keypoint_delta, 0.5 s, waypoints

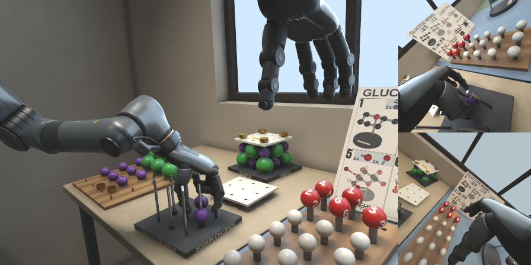R 126 37 379, 0 100 0, 80 0 60, 96, tips 17 -13 122, 29 106 123, 6 107 125, -18 107 121. L -15 271 551, 0 100 -1, -100 0 -9, 24, tips 17 -17 123, 26 -73 125, 6 -43 69, -13 -41 63. Base. Camera 329, -2 20 98, 100 8 0

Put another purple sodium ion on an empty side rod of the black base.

R499500501 L499465500506500500498500500t500497500i500500500m500499511r500500509 B500500500
